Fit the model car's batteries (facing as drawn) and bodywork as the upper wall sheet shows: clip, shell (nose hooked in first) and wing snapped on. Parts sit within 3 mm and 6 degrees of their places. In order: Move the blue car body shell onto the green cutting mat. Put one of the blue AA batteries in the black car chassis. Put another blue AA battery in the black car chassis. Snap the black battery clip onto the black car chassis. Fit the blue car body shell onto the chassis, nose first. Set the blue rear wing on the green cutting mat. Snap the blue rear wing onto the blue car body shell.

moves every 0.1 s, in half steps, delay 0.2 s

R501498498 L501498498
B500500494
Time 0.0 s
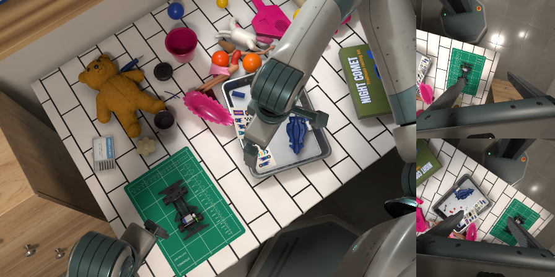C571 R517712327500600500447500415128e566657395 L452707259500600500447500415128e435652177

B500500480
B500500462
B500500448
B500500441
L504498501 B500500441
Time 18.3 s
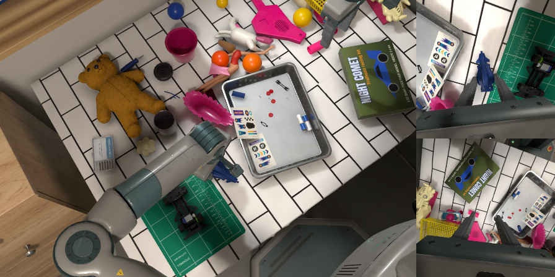C571 R564724401500600500427500431060e645683393 L484772326500600503448502415051e433678262

hold
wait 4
L501494498
L500476497
L501454498
L509428502500490500500e507454500
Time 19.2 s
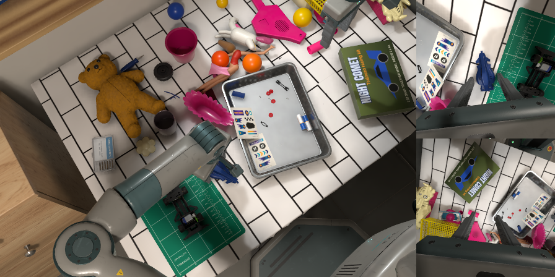C571 R564724401500600500427500431060e645683393 L484772326500600502448502415070e433678262

L522416507500480500500e517446513
L553432523498470499500e535452542
L582458541498464499500
L601484553498460499500
L607494557500458500500
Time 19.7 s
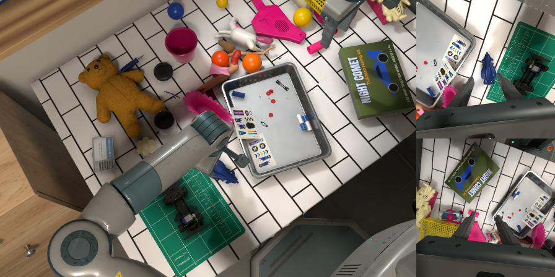C571 R564724400500600500427500431060e645683393 L488758328500600503457502410070e435669263

L608500556500458500500
L610500554498460499500
L608500556500460497500e586504584
L608500556501460498500e591498578
L608500556501458498500e595500573
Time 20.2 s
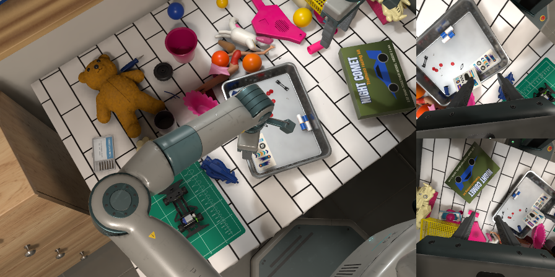C571 R564724401500600500427500431060e644683393 L511756340499600501487501401070e452667284

L607500555500458500500e597510570
L601500553500460500500e594514562
L593504549501464498500e590514554
L572512538503472500500
L549518525503480500500
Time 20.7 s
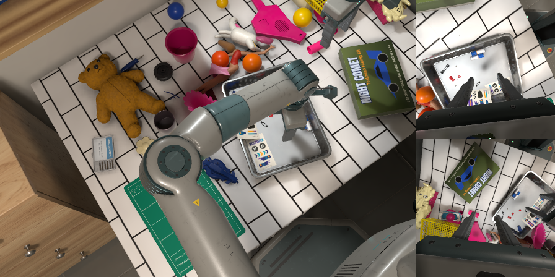C571 R564724401500600500427500431060e644683393 L535757353500600499519499402070e473668300

L527514511
L510508503
hold
hold
L500498497500500500500
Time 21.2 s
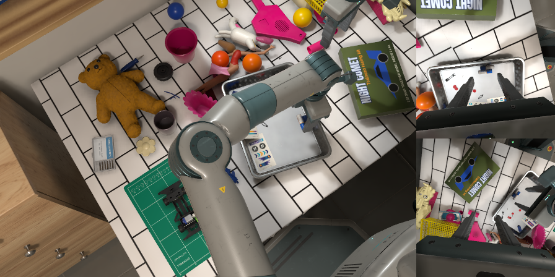C571 R564724401500600500427500431060e644683393 L546760359500600500533500406070e484670306

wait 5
L498496496
hold
hold
L500498497
hold
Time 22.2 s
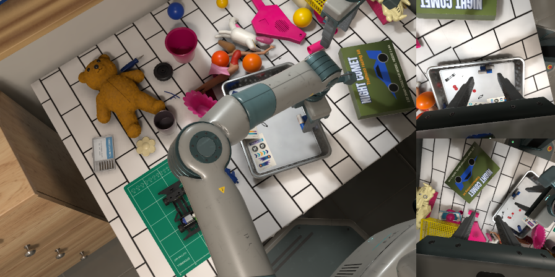C571 R564724401500600500427500431060e644683393 L546760359500600500533500406070e483670306

hold
L503518500500502500495
L504538501
L504548501
L502544501500502500500
L501532498
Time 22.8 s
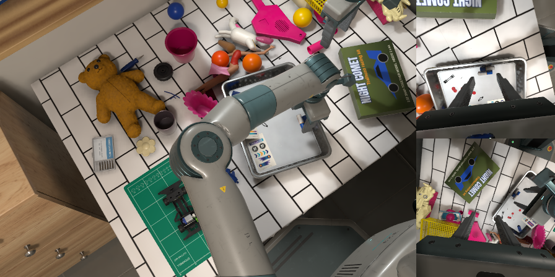C571 R564724401500600500427500431060e644683393 L546764359500600500532500405065e484672306

L500524497
L500512497
hold
hold
hold
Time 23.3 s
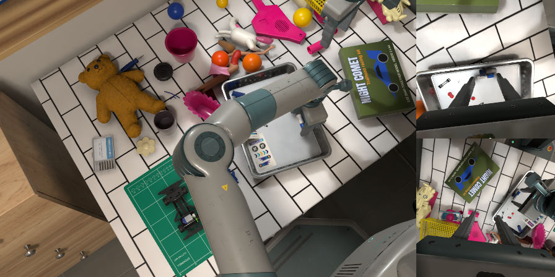C571 R564724401500600500427500431060e644683393 L546771360500600500532500405065e485677307

L500498497501500498460
L500498497501500498460
L500498497500500500460
L500498497500500500490
L501498498500500500490
L500498497500500500490
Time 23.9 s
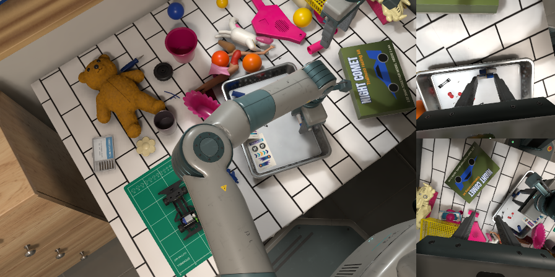C571 R564724401500600500427500431060e644683393 L546771360500600500532500405048e484677307

hold
L500498497
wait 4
L501474498
L498450496
L483426487502498501500
L462420471500496500500
L435440450500494500500
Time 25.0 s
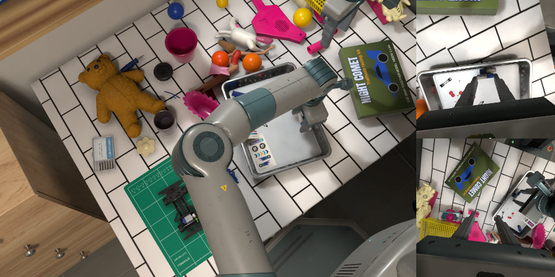C571 R564724401500600500427500431060e644683393 L546767360500600500532500405048e484675307

L413468433498492499500
L400490423498492499500
L396498422498492499500e404484431
L396500422499492502500
L397500421499492502500
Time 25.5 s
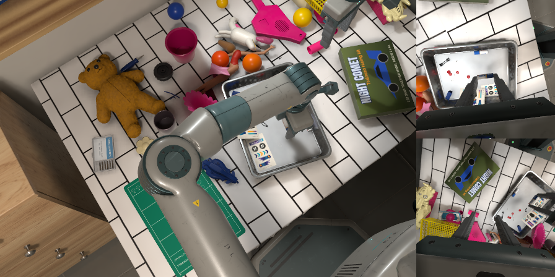C571 R564724401500600500427500431060e644683393 L532756349500600501536500407048e468666297

L397500421499492502500
L396500422498492499500
L394500421497492500500
L396500422499492502500e426498403
L397500421499492502500e431494396
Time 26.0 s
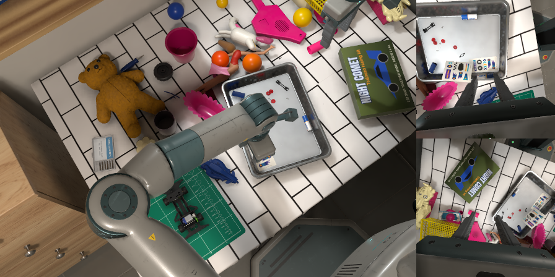C571 R564724401500600500427500431060e645683393 L509757332500600501542501409048e448663278

L397500421500492500500
L397498421500492500500
L396500422499492502500
L396500422499494502500e454506386
L397500423499494502500e461506387
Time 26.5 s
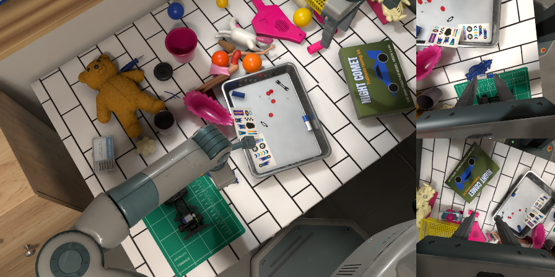C571 R564724401500600500427500431060e645683393 L485757315500600501547501412048e432663254

L403506426500492500500e469510393
L414516434
L438530452499494502500
L465540473499496502500
L486532489
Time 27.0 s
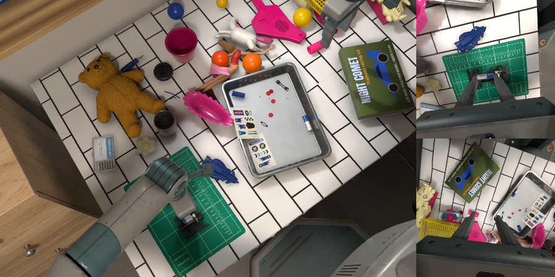C571 R564724400500600500427500431060e645683393 L463758299500600501552501414048e423665228

hold
hold
hold
hold
L501498498
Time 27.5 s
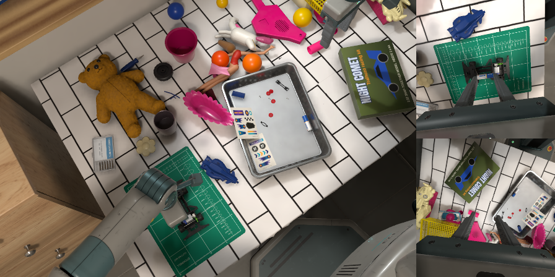C571 R564724401500600500427500431060e645683393 L458764296500600500553500415048e421669225

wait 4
L500498500
hold
hold
L501500498
hold
hold
L501510498
L501520498
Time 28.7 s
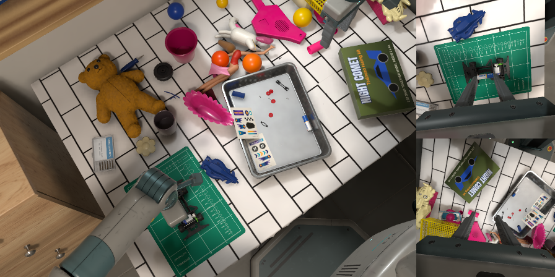C571 R564724401500600500427500431060e645683393 L458764296500600500553500415048e421669225

L501522498
L501516498
L501508498
hold
hold
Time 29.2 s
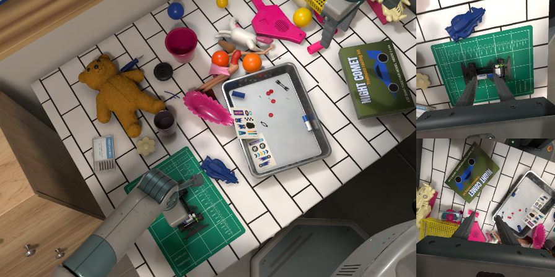C571 R564724401500600500427500431060e645683393 L459767296500600500553500415048e421671226

hold
L500500497500500500510
hold
hold
hold
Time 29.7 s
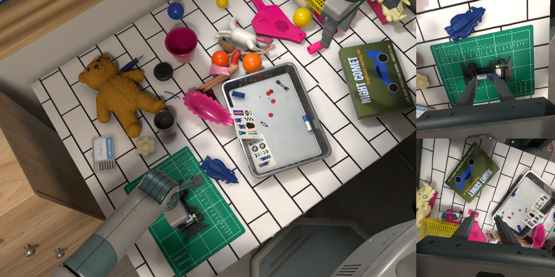C571 R564724401500600500427500431060e645683393 L459768296500600500553500415053e421671226

L500500497
L503488492
L510476487
L521476476
L530486468500502500500e498492486
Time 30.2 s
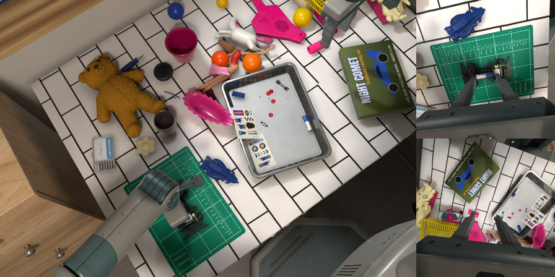C571 R564724401500600500427500431060e645683393 L459768296500600500553500415058e421671226

L530502468e499496492
L521514476
L513518487
L505516494
L502514497
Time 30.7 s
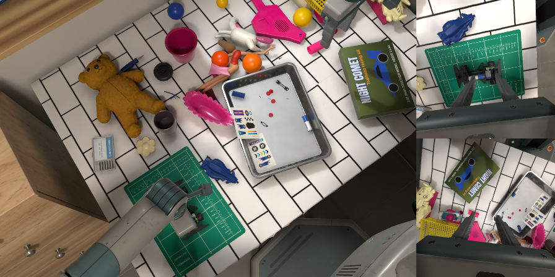C571 R564724400500600500427500431060e645683393 L464766291499600500552501415058e421669223

L501514496
L501514496
L500514497
hold
hold
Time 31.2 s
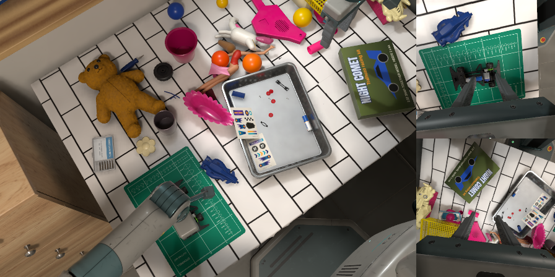C571 R564724400500600500427500431060e645683393 L465769290500600500552500415058e421671224

hold
hold
L500488497500500500506
L503462500
L516436512502502501500
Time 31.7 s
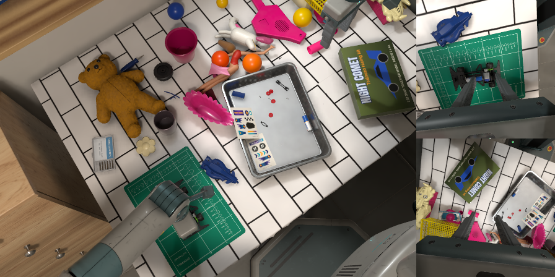C571 R564724400500600500427500431060e644683393 L465769290500600500552500415058e421671224

L536422528502504501500e514448531
L563440549502506501500e524454574
L584468565500506500500e531470607
L597492574500508500500e538488628
L600500577500508500500e544496630
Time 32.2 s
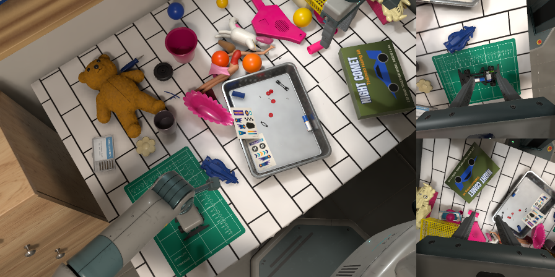C571 R564723400500600500427500431060e645683393 L470757294500600500551500414064e423664229

L601500575501508498500e552498626
L601500575501506498500e557500620
L600498577501506498500e562500613
L600500577501508498500
L600500577501508498500
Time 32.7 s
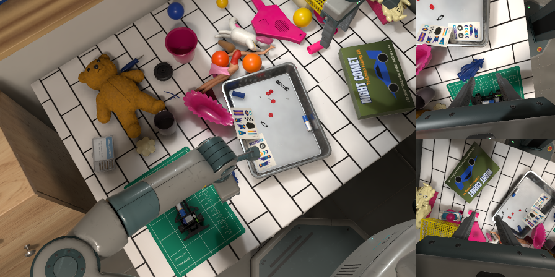C571 R564724401500600500427500431060e645683393 L492757312500600500546500411064e434661257

L600500577501508498500
L600500577503506500500
L600498577503506500500e584512590
L599500574503508500500e589510584
L598500576501508498500
